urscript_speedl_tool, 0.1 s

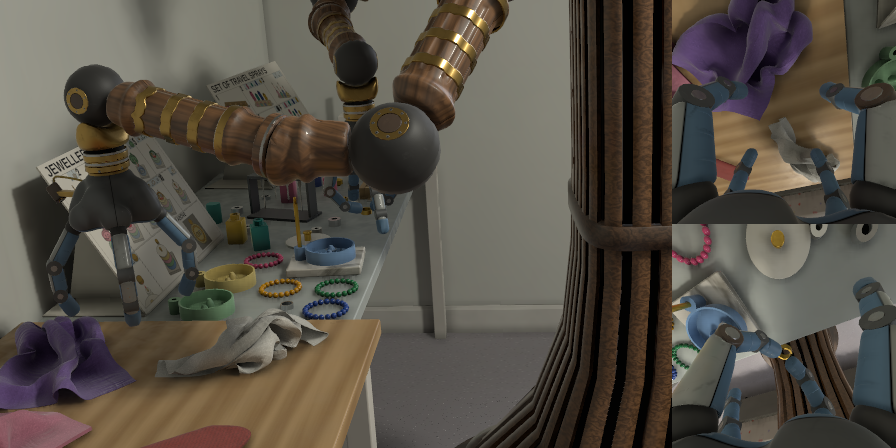R 16 490 1697, 0 100 0, 98 0 20, 14, tips 0 -18 163, 123 0 174, 1 16 163, -124 0 173. L -334 444 1220, 0 100 0, -27 0 96, 137, tips 0 78 179, 78 0 179, 0 -78 179, -78 0 179. Base. Camera 566, -3 29 96, 100 9 0

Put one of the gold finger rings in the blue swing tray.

speedl(in_tool([-0.177, -0.136, -0.138, 0.01, 0.01, 0.08]), a=5) # right
rq_move(255) # right
set_thumb([0.000, 0.000, 0.000]) # right
set_index([0.000, 0.000, 0.000]) # right
set_middle([0.000, 0.000, 0.000]) # right
set_ring([0.000, 0.000, 0.000]) # right
speedl(in_tool([0.000, 0.000, 0.000, 0.00, 0.00, 0.00]), a=5) # left
rq_move(76) # left
set_thumb([0.000, 0.000, 0.000]) # left
set_index([0.000, 0.000, 0.000]) # left
set_middle([0.000, 0.000, 0.000]) # left
set_ring([0.000, 0.000, 0.000]) # left
set_base([0.000, 0.000, 0.00])
